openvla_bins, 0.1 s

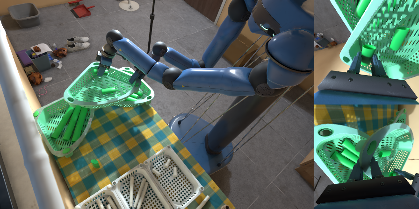R -129 -125 1030, -64 68 36, -52 -4 -85, 25. L -301 -178 1001, -49 53 69, 11 82 -56, 32. Base. Camera 922, 13 -57 -81

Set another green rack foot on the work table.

128 128 128 128 128 128 0 137 127 116 115 136 151 79 128 128 128
